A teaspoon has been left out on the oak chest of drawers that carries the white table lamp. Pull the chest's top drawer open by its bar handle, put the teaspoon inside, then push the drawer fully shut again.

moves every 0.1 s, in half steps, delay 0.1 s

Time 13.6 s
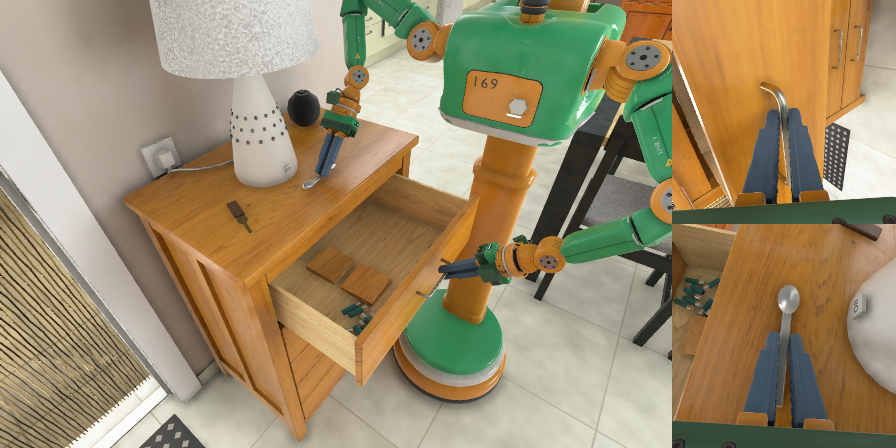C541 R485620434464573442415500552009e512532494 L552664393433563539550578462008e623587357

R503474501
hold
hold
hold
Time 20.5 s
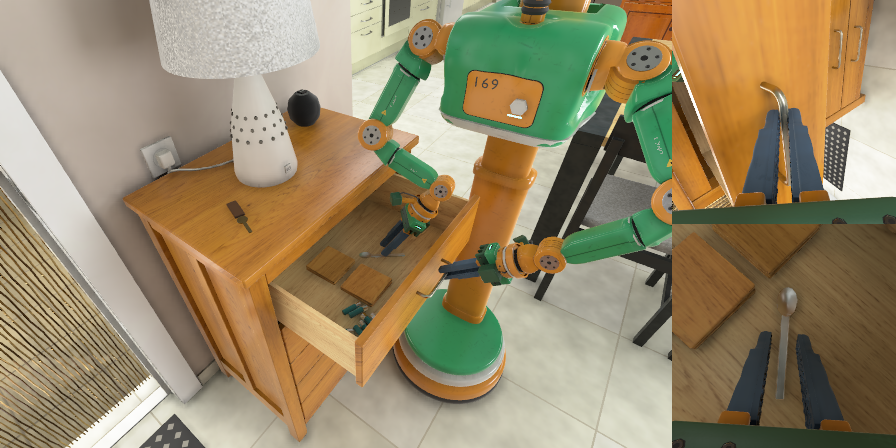C541 R523674425446584499499500600024e516603450 L552664393433563539550578462008e623587357

R498490501
hold
hold
hold
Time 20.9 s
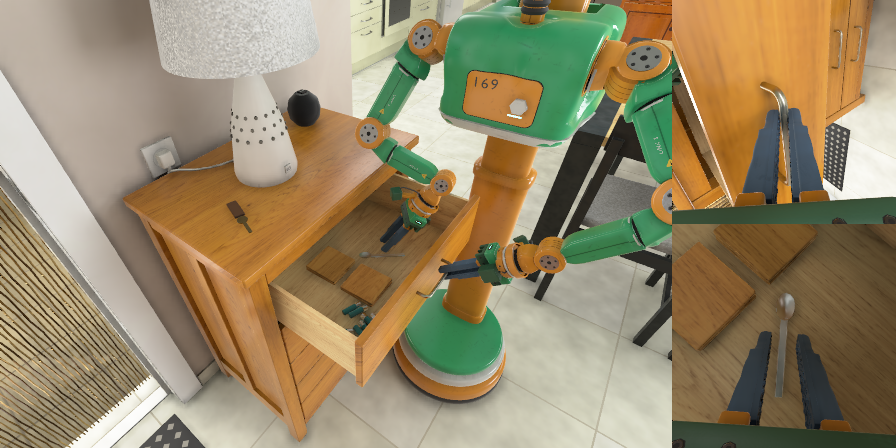C541 R522673425446584500499500600024e515603450 L552664393433563539550578462008e623587357

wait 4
R499490498497500499500
R497470492492500498500 L504500502
R490450481487502499504 L506500501502500499500
R481434464482504498500
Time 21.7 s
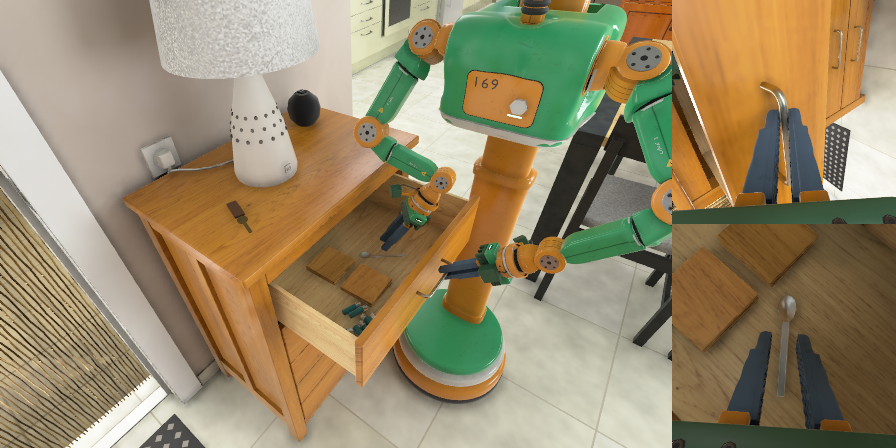C541 R522669424447585496499504600026e512601451 L552664393433563540550578462008e623587357

R473424451480504499513
R465426439480504499500
R459430431483504499513
R454436427483502499500
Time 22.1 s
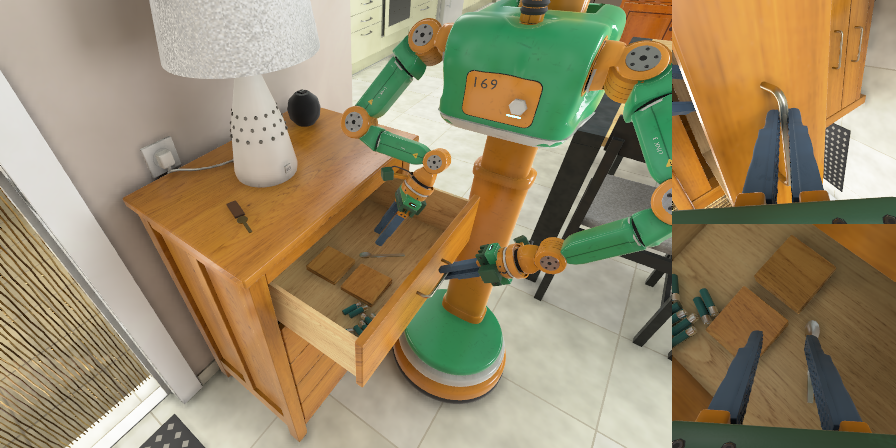C541 R515654413449585486503517598051e505594450 L552664392433562540550578462008e623587357

R452438424481502500512 L497500507
R451440422481504500500 L487500516500500500500
R453444421482504498512 L469500530
R449446423482502498500 L456500539
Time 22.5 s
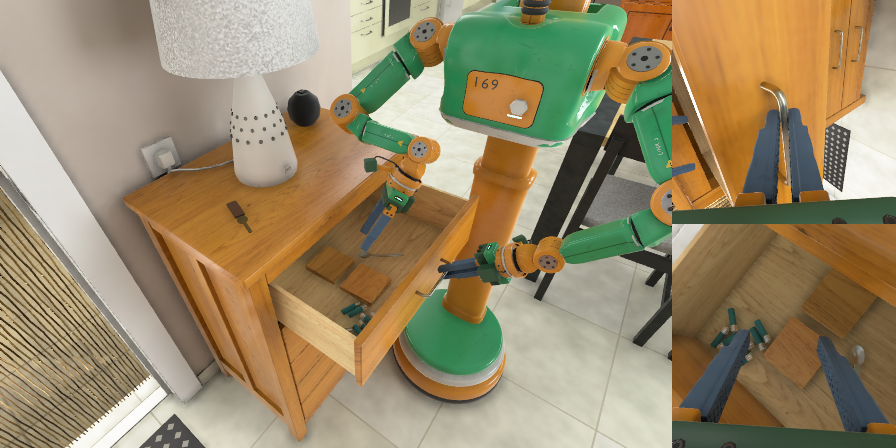C541 R506641396449583478505529596076e500587446 L550664394433563539550578462008e621589358

R449448426480502499500 L446500545
R450452428480502499500 L439500552
R458460437483502499500 L435502555
R468468452486502500500 L435502555
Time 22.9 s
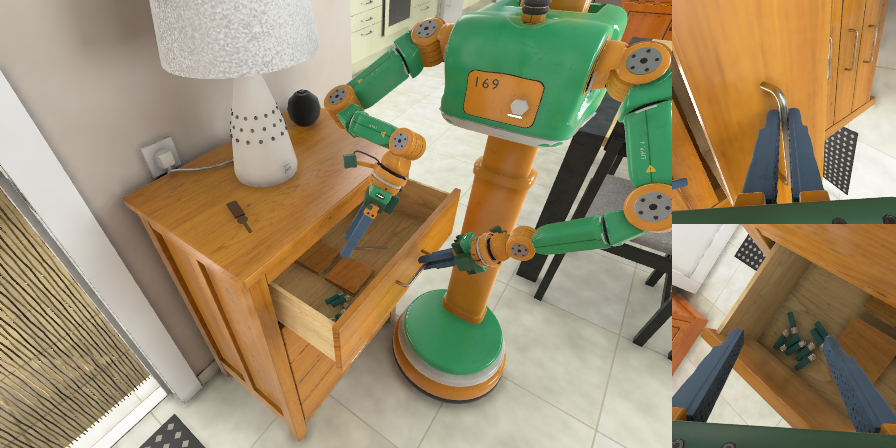C541 R496631381450581469508540591078e498582442 L538664403432563539550578462008e613596364

R481480472490500499500 L437502553
R491492487 L437502553
L437502553
L439502552
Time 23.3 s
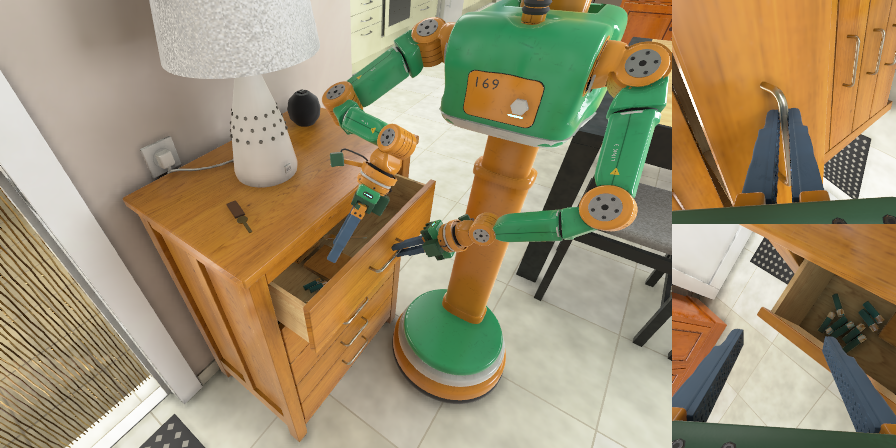C541 R493627375450579465508545589078e498581441 L523664414432562539549578462008e601601373

R499500503 L444502549
L451502542
L464502533
L473502525
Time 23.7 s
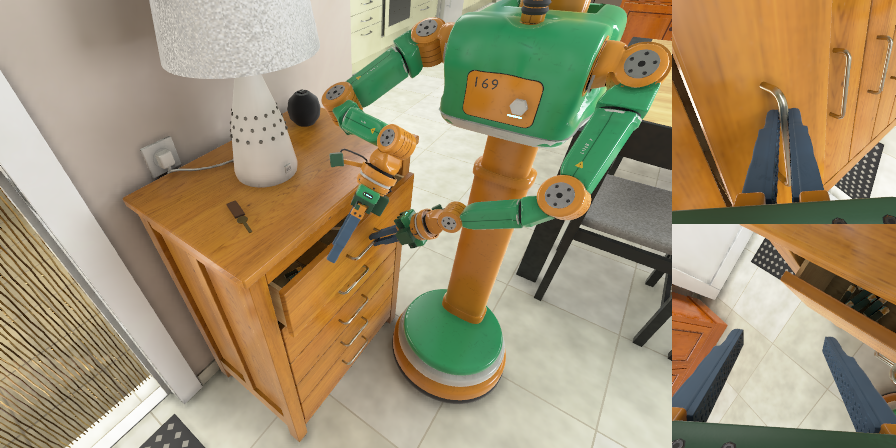C541 R493627376450579465508545589078e498581441 L511664424432562539549578462008e590601382

L482500519
L487502516501500497500
L492500513
L494500509
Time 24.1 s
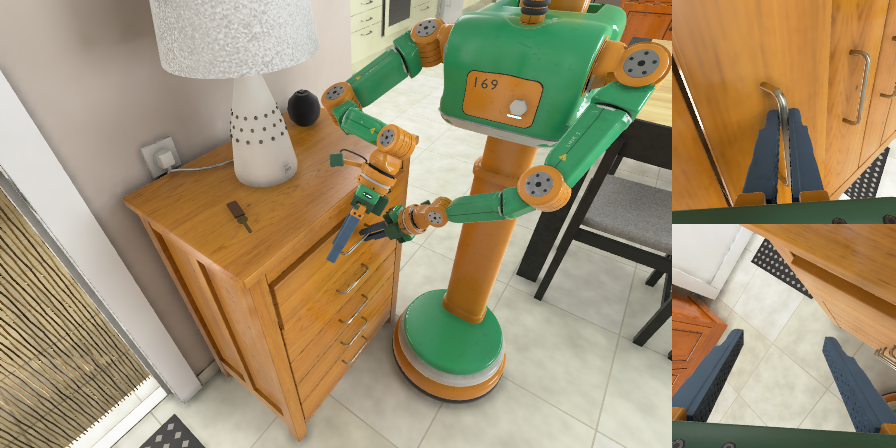C541 R493627375450579465508545589078e498581441 L506664427432562539550578462008e586599385

L496500508
L497500507
L497500507
L497500507
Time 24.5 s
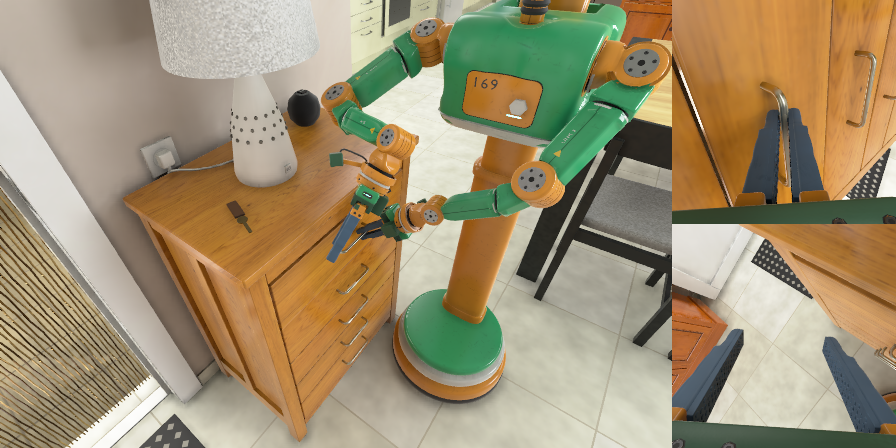C541 R493627376450579465508545589078e498581441 L505664428433563539550578462008e584598387

L497500507
L496500508
hold
hold
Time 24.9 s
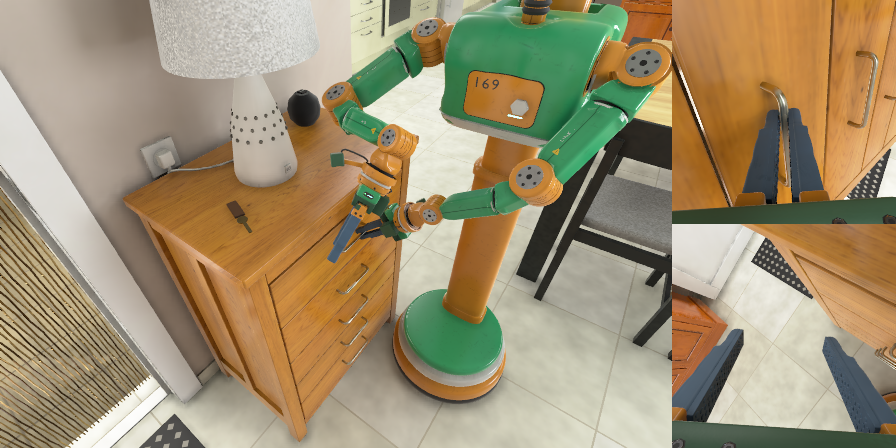C541 R493627375450579465508545589078e498581441 L505664428433563539550578461008e583598387

hold
L501500504502500499518
L504498499
L506498498500500500500
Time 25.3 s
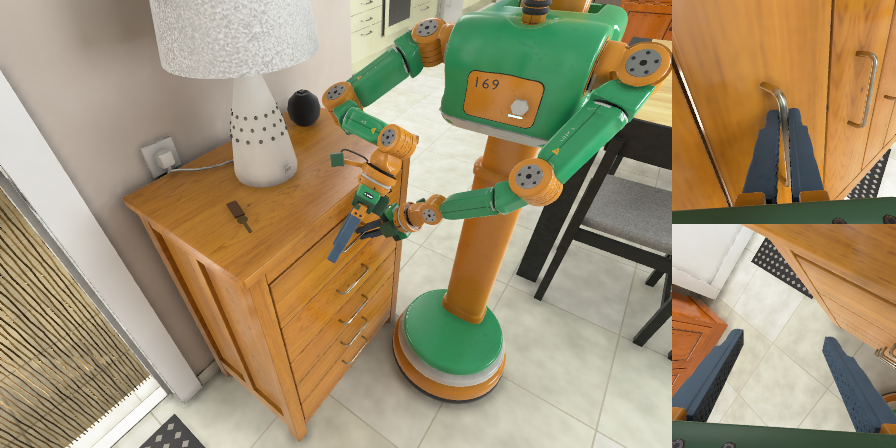C541 R493627376450579465508545589078e498581442 L505664428433563540550578462020e584598386

L511496498
L520490494
R504498499 L529478486501500502510
L545472473
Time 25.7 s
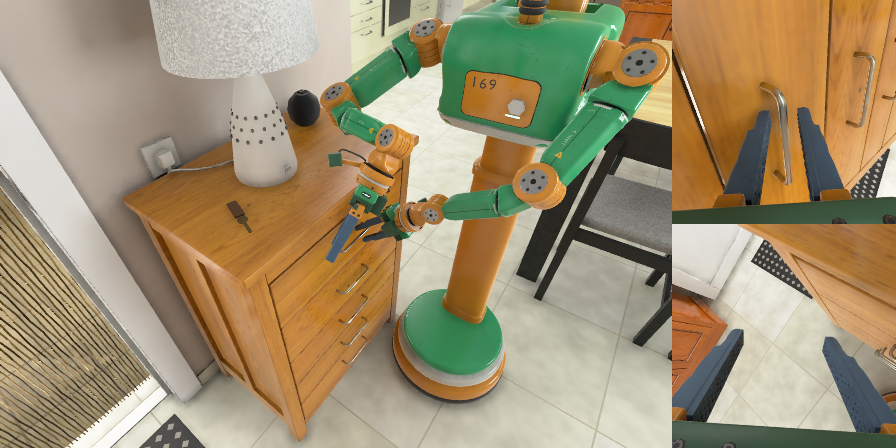C541 R492627376451579464508545589078e498581441 L507662427433563539550577461035e589600383

L557470463500500500532
L562476457
L561486458500500500523
L550494467
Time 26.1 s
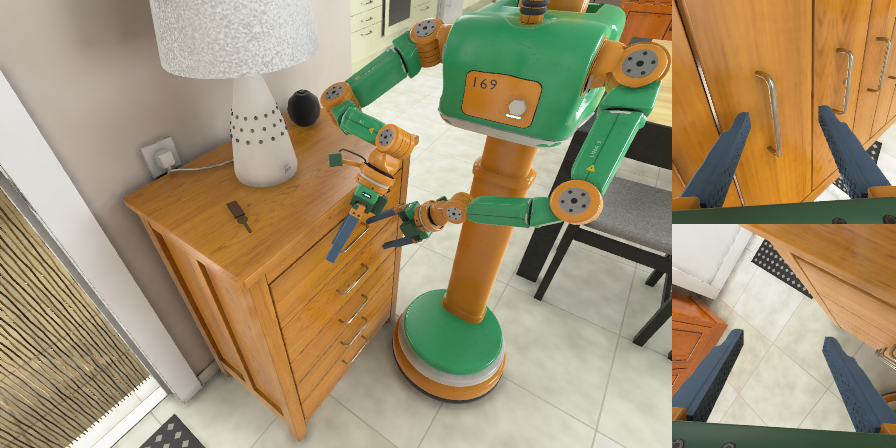C541 R492627376451579464508545589078e498581442 L519657419433563539550577462077e602600372

L537498476
L520502487
hold
hold
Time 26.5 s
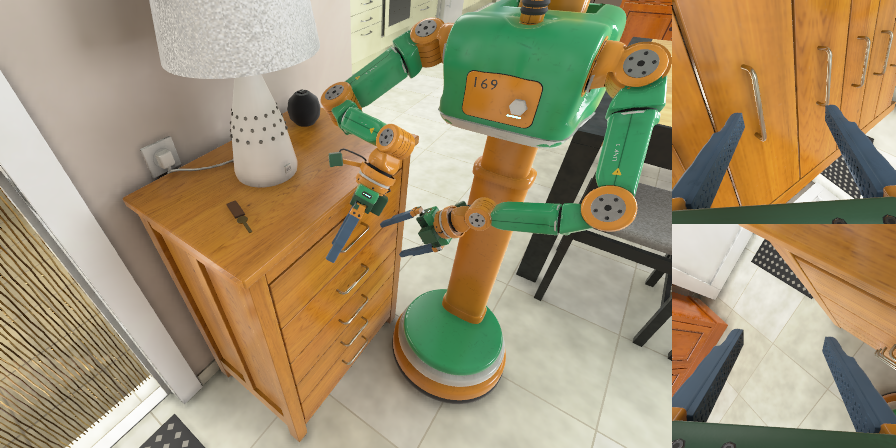C541 R492627376450579464508545589078e498581442 L525657414433563539550578462080e607599369

R503500501
hold
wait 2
L504500502
hold
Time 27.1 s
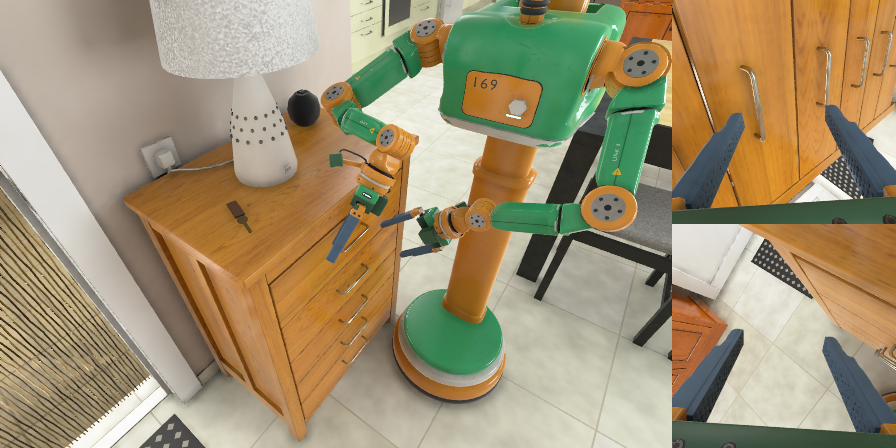C541 R492628376450579465508545589078e498581442 L525657414433563539550577462080e607599369

hold
L503498501
hold
hold
hold
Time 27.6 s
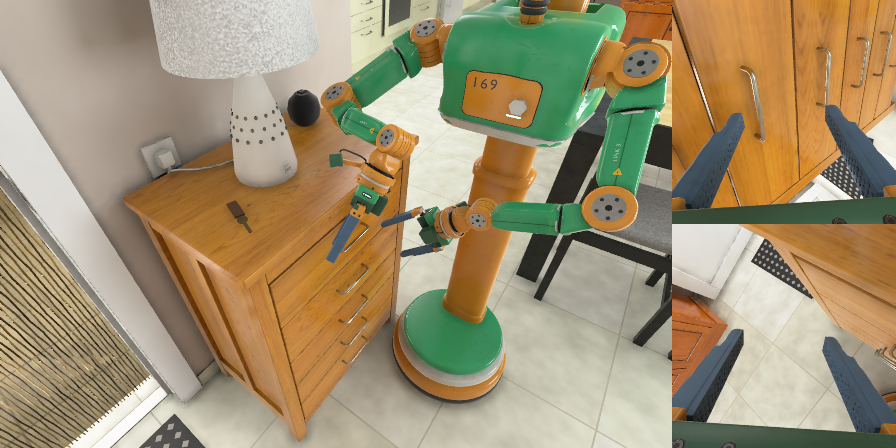C541 R492628376450579465508545589078e498581442 L525657415433563539551577462080e607599369

hold
hold
hold
hold
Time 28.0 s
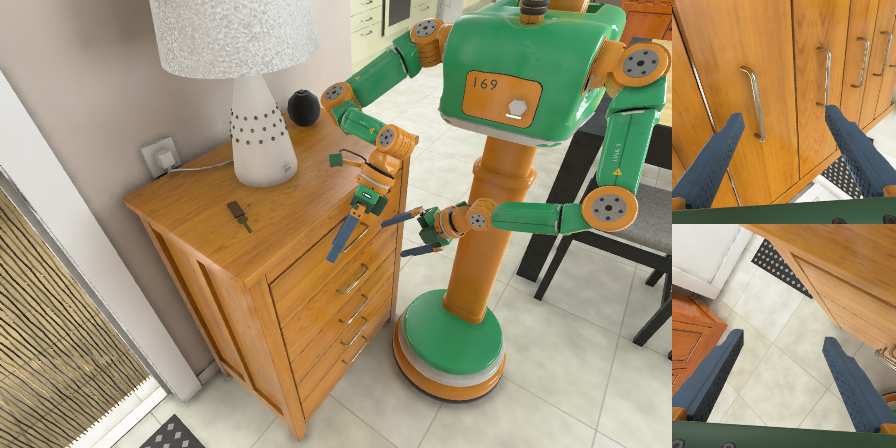C541 R492628376450579465508545589078e498581442 L525657415433563539551577462080e607599369

hold
hold
hold
hold
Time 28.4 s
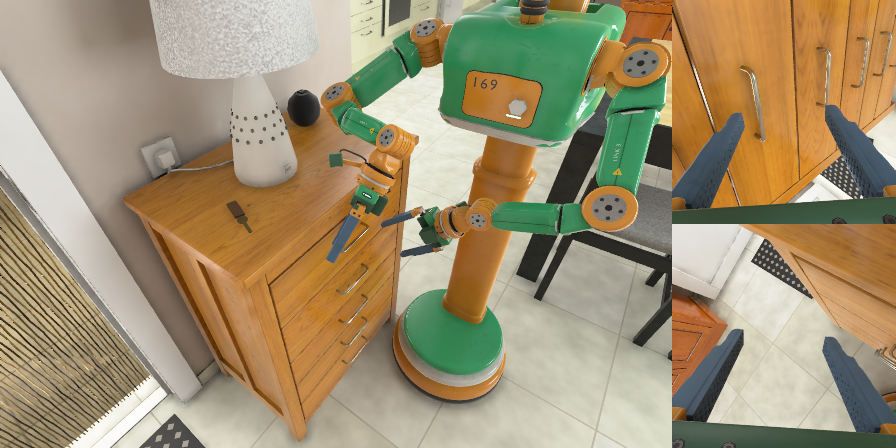C541 R492628376450579465508545589078e498581442 L525657415433563539551577462080e607599369

done
